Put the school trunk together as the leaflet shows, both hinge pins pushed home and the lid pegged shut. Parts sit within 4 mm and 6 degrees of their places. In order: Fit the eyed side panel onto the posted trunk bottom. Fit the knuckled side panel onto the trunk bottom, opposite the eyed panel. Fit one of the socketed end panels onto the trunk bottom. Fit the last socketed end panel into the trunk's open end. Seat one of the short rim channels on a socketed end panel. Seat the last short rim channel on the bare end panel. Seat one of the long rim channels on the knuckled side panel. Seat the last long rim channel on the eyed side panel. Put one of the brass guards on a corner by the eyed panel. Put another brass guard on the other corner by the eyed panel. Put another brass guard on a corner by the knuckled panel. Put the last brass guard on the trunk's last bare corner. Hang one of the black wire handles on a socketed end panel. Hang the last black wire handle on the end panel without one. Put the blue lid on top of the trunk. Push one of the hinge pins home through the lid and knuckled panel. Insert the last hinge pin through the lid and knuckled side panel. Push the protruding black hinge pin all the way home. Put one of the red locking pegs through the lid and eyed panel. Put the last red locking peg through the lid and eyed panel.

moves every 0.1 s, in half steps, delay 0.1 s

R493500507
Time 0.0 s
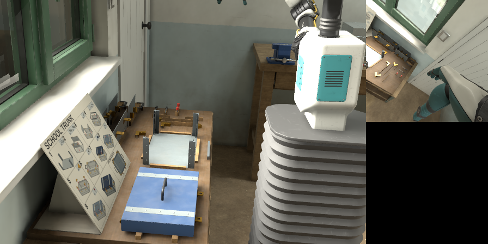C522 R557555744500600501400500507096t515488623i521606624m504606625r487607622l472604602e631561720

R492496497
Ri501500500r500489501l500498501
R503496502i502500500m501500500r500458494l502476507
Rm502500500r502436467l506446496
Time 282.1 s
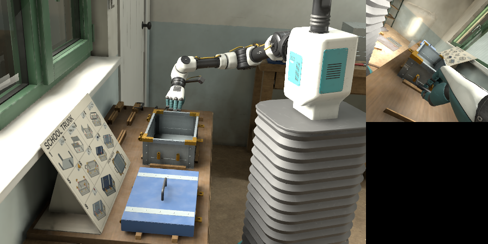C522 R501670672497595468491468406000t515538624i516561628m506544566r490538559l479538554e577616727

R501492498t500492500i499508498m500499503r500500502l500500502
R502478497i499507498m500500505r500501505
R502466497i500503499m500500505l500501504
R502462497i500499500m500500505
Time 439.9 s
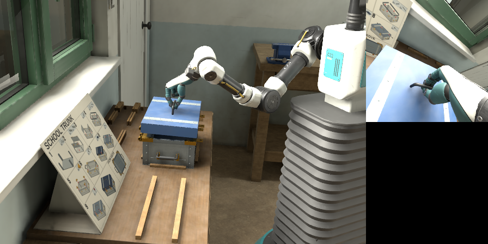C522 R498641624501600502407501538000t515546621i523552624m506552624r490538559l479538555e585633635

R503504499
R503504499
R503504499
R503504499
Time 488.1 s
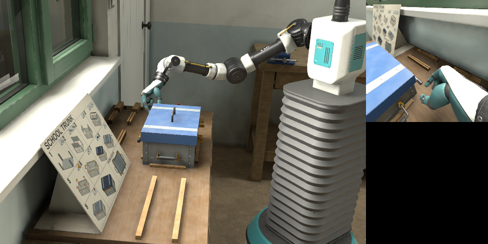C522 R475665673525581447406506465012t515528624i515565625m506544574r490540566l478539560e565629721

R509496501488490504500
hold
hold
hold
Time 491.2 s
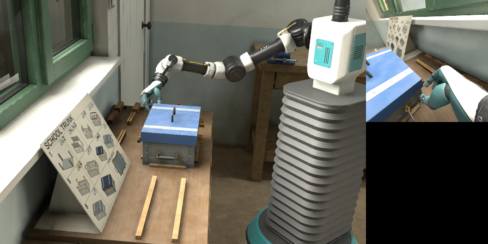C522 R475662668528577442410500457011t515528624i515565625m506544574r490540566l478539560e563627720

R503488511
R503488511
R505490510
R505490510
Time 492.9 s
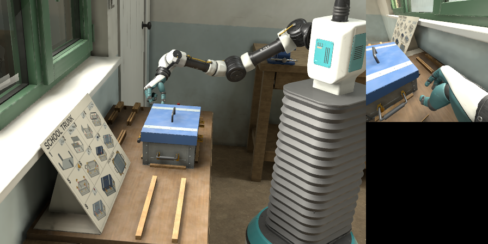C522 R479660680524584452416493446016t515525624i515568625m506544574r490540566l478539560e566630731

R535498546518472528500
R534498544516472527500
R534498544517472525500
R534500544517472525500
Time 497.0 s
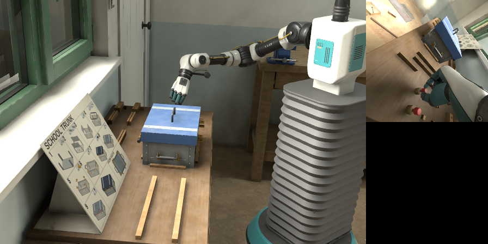C522 R500675717474596502492500400003t515534625i516560626m506544574r490540566l478539560e585624773

Rt501515495i502487495r500500497
Rm500500497
Rm500500497r500500497l501500497
Rt502513496m500500497r500500497
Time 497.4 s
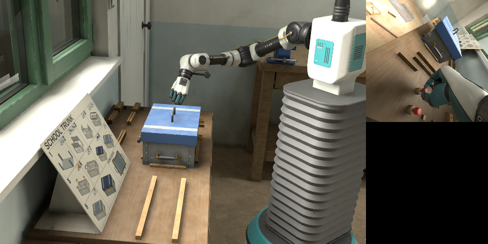C522 R500676717474597502492500400001t515536624i516559625m506544571r490540563l479539556e585624773

Rm500500497
Rm500500497r500501497l500500498
hold
R503494499m500500497r500501497l500501498
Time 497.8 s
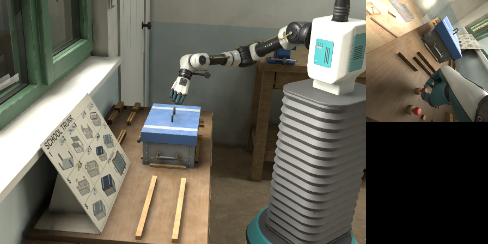C522 R500676717474597502492500400001t515535624i516558625m506544567r490540559l479539554e585624773

R503480499
R504466498m500500497r500501498l500501498
R505456496
R508456486
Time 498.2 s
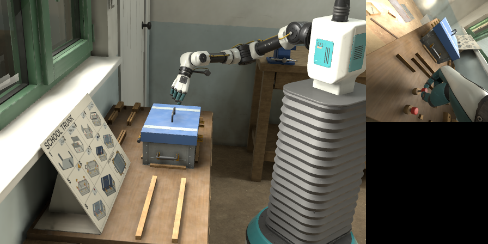C522 R501671717474596502492500400001t515535624i516558625m506544564r490541557l478540551e584620775

R517464466501498498500m500501499r500501499l500501499
R530472441
R541470419501498498500
R546462406
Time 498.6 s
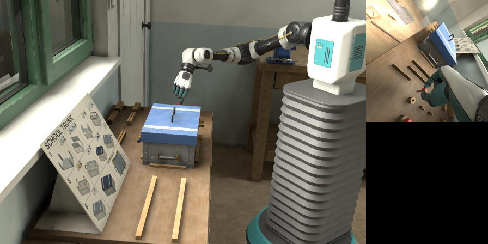C522 R505665707475597503493501400002t515535624i516558625m507545563r490542556l478541551e584623773

R552456401
R555454400
R556454403
R557454401
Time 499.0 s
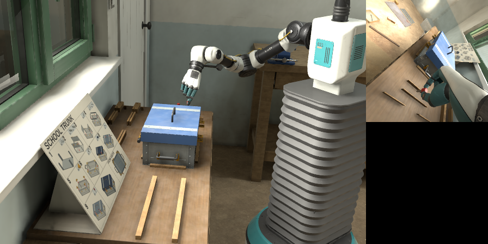C522 R514658691475597503493501400002t515535624i516558625m507545563r490542556l478541551e584633763

R559454402498500499500
R558454399497500501500
R553460399497500501500
R544466395497502501500
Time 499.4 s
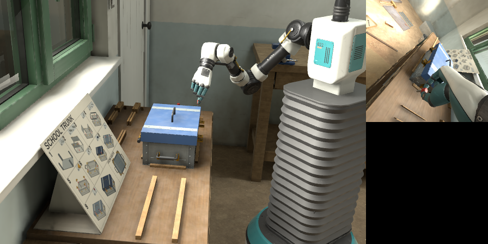C522 R524650672475597501493499400002t515535624i516558625m507545563r490542556l478541551e586648739

R530478391
R515488389
R502498398
R495502414503500502500
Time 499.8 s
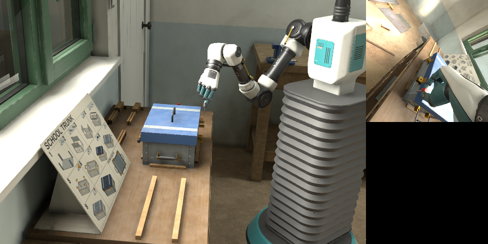C522 R529647651475597500492498400002t515535624i516558625m507545563r490542556l478541551e592652704

R490504437
R490504456
R494504475
hold
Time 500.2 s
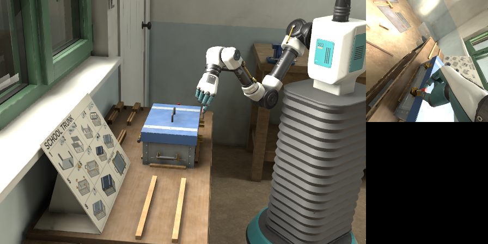C522 R527649640474597502492500400002t515535624i516558625m507545563r490542556l478541551e595648688

hold
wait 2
R503498499
R501500498498500499500
R500502500
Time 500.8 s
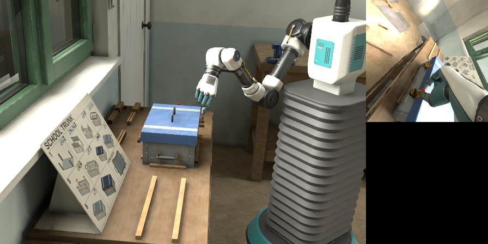C522 R526649639474597502492500400002t515535624i516558625m507545563r490542556l478541551e596648687

R501504503497502498500
R502506501
R502506501
R503508499
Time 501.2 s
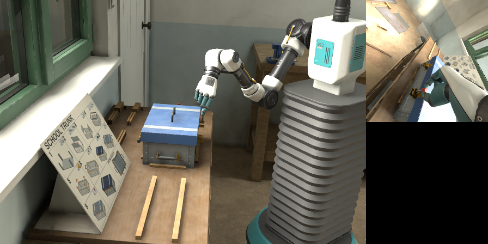C522 R526650639475597500491498400002t515535624i516558625m507545563r490542556l478541551e596649689

R503508499
R503510499
R503508499
R503510499
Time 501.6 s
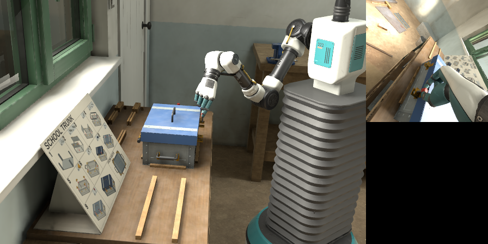C522 R526653639475597500491498400002t515535624i516558625m507545563r490542556l478541551e596649689

R503508499
R503508499
R503508499
R503510499
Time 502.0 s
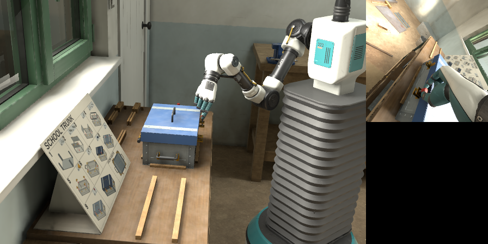C522 R526655639475597500491498400002t515535624i516558625m507545563r490542556l478541551e597650690

R503510499
R503508499
R503508499
R503506499
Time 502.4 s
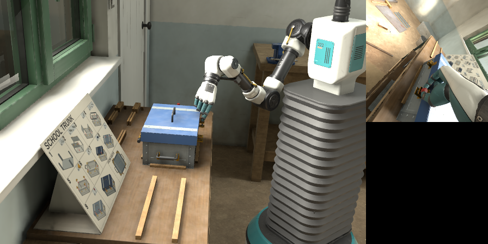C522 R526657639475597500491498400002t515535624i516558625m507545563r490542556l478541551e598651691

hold
R501498498
hold
hold
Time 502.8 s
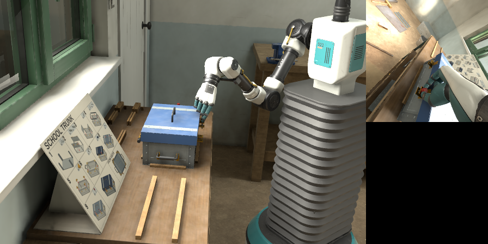C522 R526658639475597500491498400002t515535624i516558625m507545563r490542556l478541551e599651691

hold
R503496499t501507498i501494498
Rt500501500i500499500
R503494499t500498500i500502500
Rt500496500i499504500
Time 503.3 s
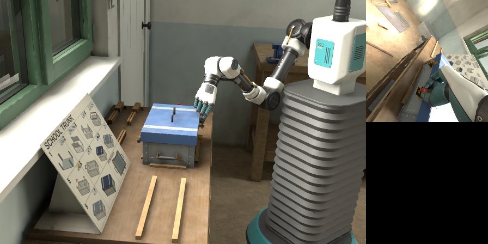C522 R526658639475597500491498400003t515534624i516559625m507545563r490542556l478541551e598651691

R503494499t500494500i499506500m500500502r500499502l500499501
R503490499t500494500i499506500m500498506r500497503l501498505
R503478499t500496500m500499504r500499506l500499504
R503466499i500501500m500499507l500499503
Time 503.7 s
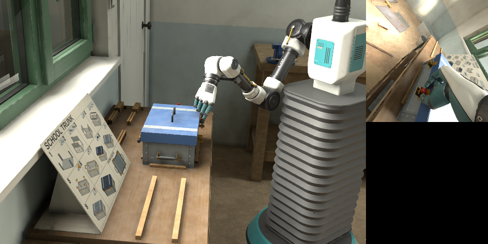C522 R526657639475597500491498400012t515528624i515565625m507544567r490540559l478540553e598651691

R503464499m500500505r500500503l500499504
R503468499m500500505r500500502l501499504
R503478499r500500502l501500504
R503486499m499500502r500500502
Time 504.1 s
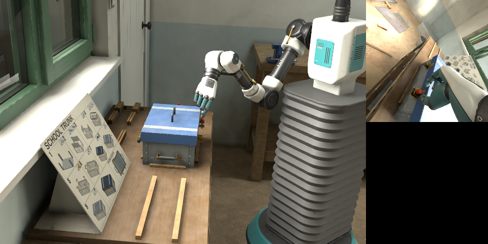C522 R526651639475597500491498400013t515527624i515566625m507544573r490540563l479539558e596649689

Rr500500502
Rr500500502
hold
hold
R505484526501500498500t500498500i500502500
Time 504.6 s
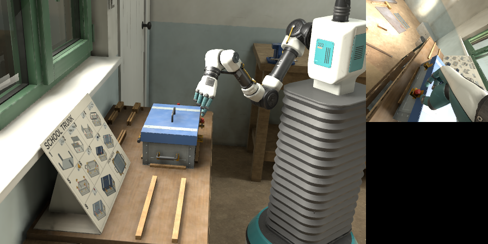C522 R526651639475597500491498400013t515527624i515566625m506544574r490540566l479539560e596649689

R504472554500498496500
R497468585500498493500
R485476599501496491500
R475488609502496489500
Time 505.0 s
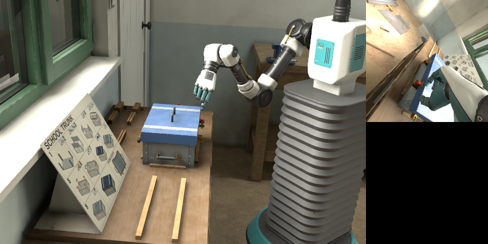C522 R526647650478598500492498400015t515525624i515568625m506544574r490540566l479539560e591650698

R467498609502498489500
R463510609502498489500
R462516606502498489500
R462522606502498489500
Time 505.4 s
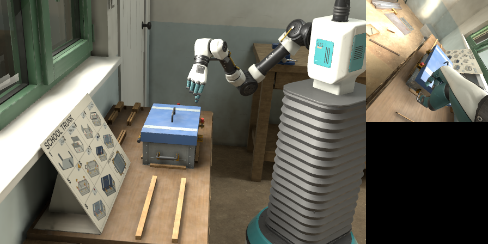C522 R519648672485599501494501400016t515525624i515568625m506544574r490540566l479539560e580645727

R463524604500500488500
R462526606499500490500
R465526605499500490500
R466526608501500491500
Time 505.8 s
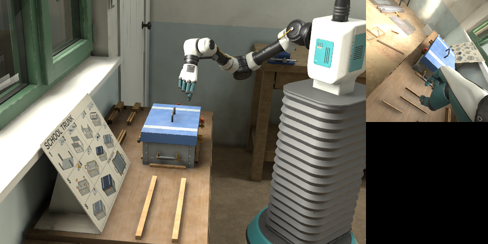C522 R512653692492600502495501400016t515525624i515568625m506544574r490540566l479539560e577634753

R468526608500502493500
R472524605499502494500
R475524605499504494500
R478520592499502494500
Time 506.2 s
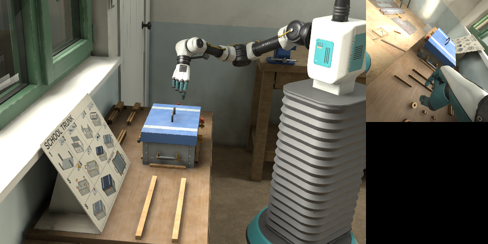C522 R506659713497600501494501400016t515525624i515568625m506544574r490540566l479539560e577622768

R484518579498502496500
R489512559
R494508543500502500500
R498504522
